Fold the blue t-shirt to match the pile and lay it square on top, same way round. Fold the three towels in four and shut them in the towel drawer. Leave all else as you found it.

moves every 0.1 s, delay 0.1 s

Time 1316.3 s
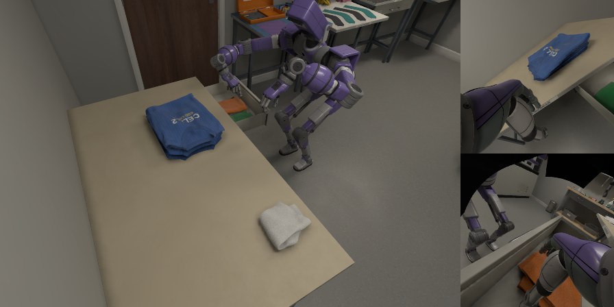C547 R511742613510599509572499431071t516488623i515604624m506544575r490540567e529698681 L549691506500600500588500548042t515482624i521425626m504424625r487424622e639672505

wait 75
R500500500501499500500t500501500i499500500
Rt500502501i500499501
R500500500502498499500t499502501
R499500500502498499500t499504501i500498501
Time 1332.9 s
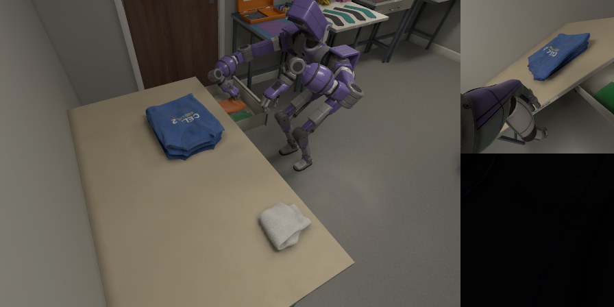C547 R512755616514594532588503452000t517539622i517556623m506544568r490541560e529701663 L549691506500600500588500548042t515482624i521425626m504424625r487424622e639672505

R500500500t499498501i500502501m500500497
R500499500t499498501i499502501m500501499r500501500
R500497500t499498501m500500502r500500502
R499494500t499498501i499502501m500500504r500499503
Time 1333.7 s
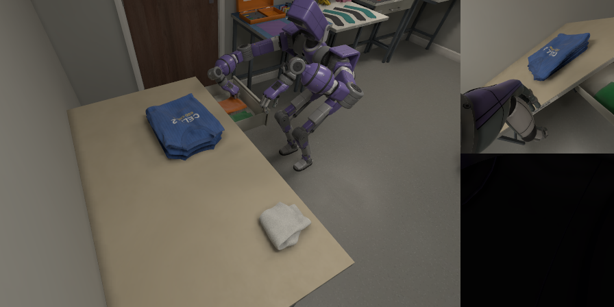C547 R512751616514594532587503452001t515535624i516560625m507543569r490541561e528700664 L549691506500600500588500548042t515482624i521425626m504424625r487424622e639672505

R498484499496508503500t500496501i500502501m500500502r500500504
R498485499495510503500t500494500i499505500m500500502
R497487498495511503500t500499500i500501500m500500502
R497487498495511503500t500496500i500504500m500500502
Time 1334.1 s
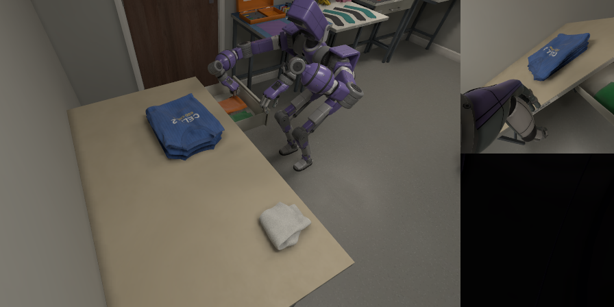C547 R511745615514596525582504443009t515530624i516564626m507543571r490541566e528698670 L549691506500600500588500548042t515482624i521425626m504424625r487424622e639672505

R497487497495510503500t500499500i500501500m499500502
R497488497495510503500t500497500i499503500
R496488496495511503500t500499500i499501500m500500501
R496489496495511503500t500497500i500503500
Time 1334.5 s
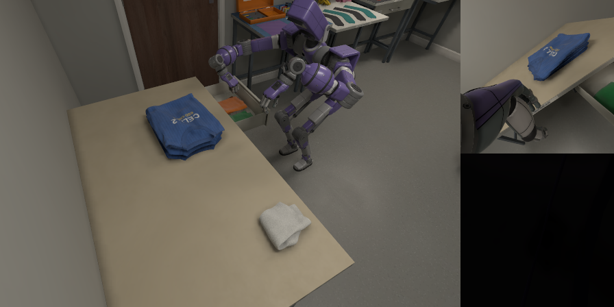C547 R510740613512598517572503431013t515527624i515566625m506543574r490541566e528697676 L549691506500600500588500548042t515482624i521425626m504424625r487424622e639672505

R496489496495510504500t500499500i500501500
R496491496496509503500t500498500i500502500e501495512
R496492496496508503500
R497494496497506502500
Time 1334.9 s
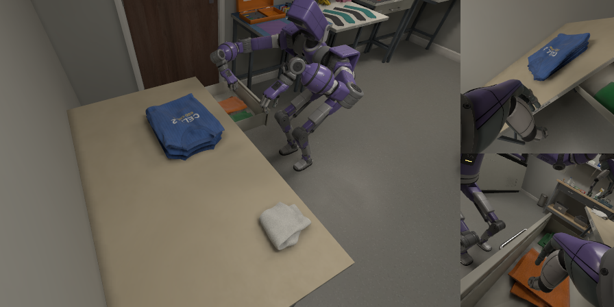C547 R508735611509599509561501421016t515525624i515568625m506543574r490541566e529696682 L549691506500600500588500548042t515482624i521425626m504424625r487424622e639672505

R498497497498505501500t500499500
R499499498499503501500
hold
hold
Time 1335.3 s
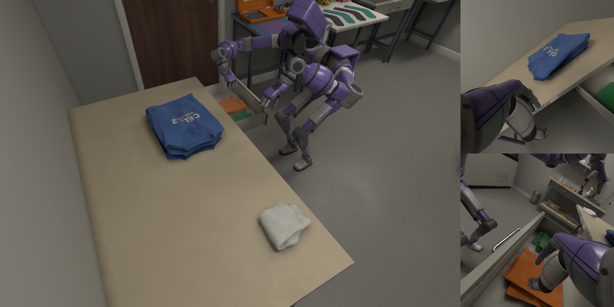C547 R507734610508600505555500417017t515524624i515569626m506543574r490541566e529695684 L549691506500600500588500548042t515482624i521425626m504424625r487424622e639672505

R499495500499502500500t500499500i500501500
R498489500499505501500t500497500i500503500
R498482499499508502500i500503500
R498477499500511502500
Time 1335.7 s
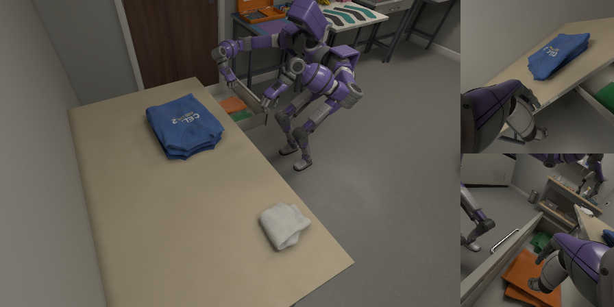C547 R507732610507600504553500415018t515524624i515570626m506543574r490541566e529695685 L549691506500600500588500548042t515482624i521425626m504424625r487424622e639672505

R496471498499514502500t500496500i499504500
R495467498499516503500t501497500i500502500
R496467498498517503500t500494500i500506500
R497471498498518503500t500498500i500502500e502486513
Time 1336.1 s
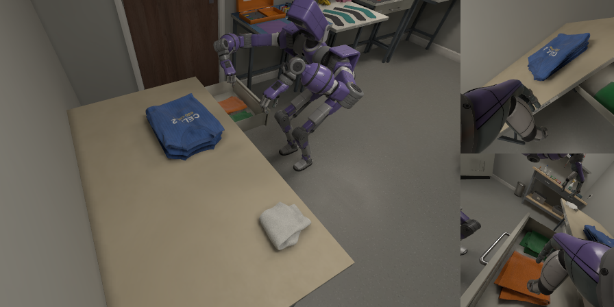C547 R505720609504600502535501407025t515519624i515574626m506543574r490541566e530690689 L549691506500600500588500548042t515482624i521425626m504424625r487424622e639672505

R496476498499518502500t500495500i500506500e502486511
R496480498500518502500t500498500i500502500
R496483498500518501500t500495500i500505500
R497484498500518501500t500498500i500502500
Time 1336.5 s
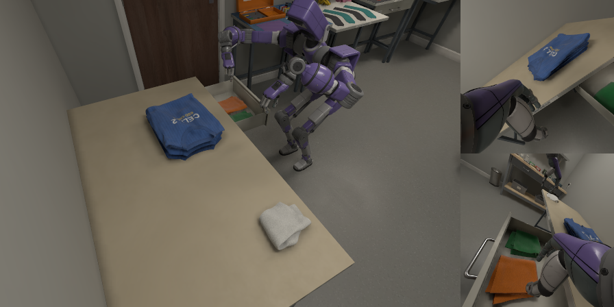C547 R503710608501600500511500401032t515515624i515580626m506543574r490541566e530685693 L549691506500600500588500548042t515482624i521425626m504424625r487424622e639672505

R497484498500517500500t500495500i500504500
R497484498500518500500t500498500i500502500
R496485498499518500500t500496500i500504500
R496487498500518500500i500502500
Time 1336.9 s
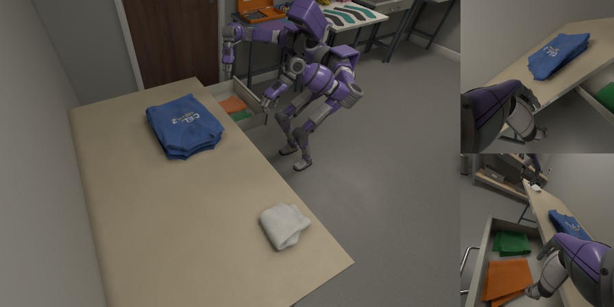C547 R502703607500600500485500401038t515510624i515583626m506543574r490541566e530682694 L549691506500600500588500548042t515482624i521425626m504424625r487424622e639672505

R497487498500518500500t500496500i500503500
R497487498500518501500
R497488499500517501500t500497500i500503500
R497489498500517500500t500497500i500503500
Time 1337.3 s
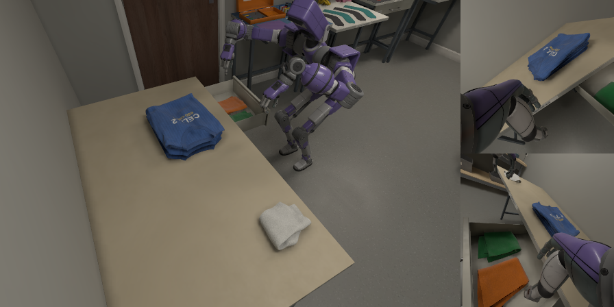C547 R501698607500600500463500407043t515507624i515586626m506543574r490541566e530679694 L549691506500600500588500548042t515482624i521425626m504424625r487424622e639672505

R498490498500518500500t500497500i500503500
R498492498500518500500t500497500i500503500e499489497
R497492499500518500500t500497500i500503500e498491494
R497493499500518500500t500497500i500503500e498492493
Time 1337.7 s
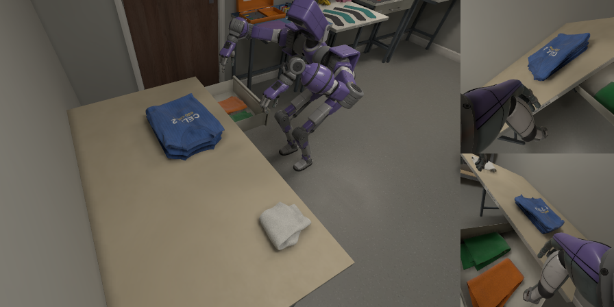C547 R500694606500600499439500421049t515503624i515590626m506543574r490541566e530676692 L549691506500600500588500548042t515482624i521425626m504424625r487424622e639672505

R498495499500518500500t500497500i500503500
R498495499500517500500t500497500i500503500
R499497499501515500500
R499498499501513500500t500498500
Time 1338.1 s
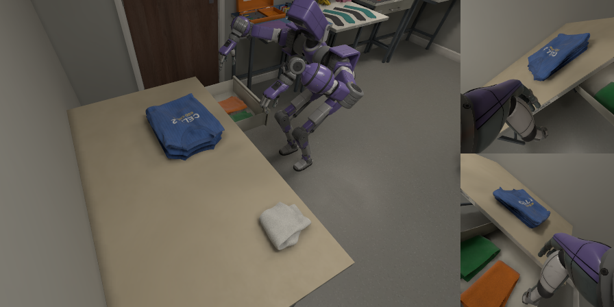C547 R499691606500600499421499439054t515500624i515595626m506543574r490541566e529673689 L549691506500600500588500548042t515482624i521425626m504424625r487424622e639672505

R499499499500510500500
R499500500500507500500
hold
R500500500500501501500
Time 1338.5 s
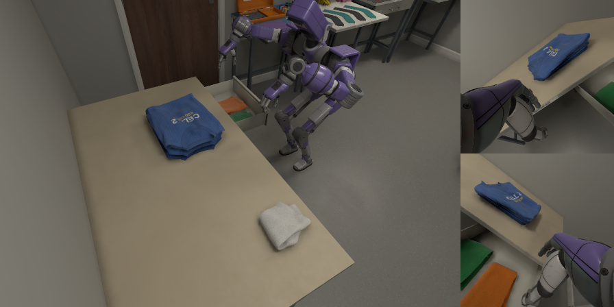C547 R498691605500600499413500451057t515498624i515595626m506543574r490541566e528672687 L549691506500600500588500548042t515482624i521425626m504424625r487424622e639672505

hold
R500500500500500500500
hold
Rt500499500i501502500m500500504r500499501
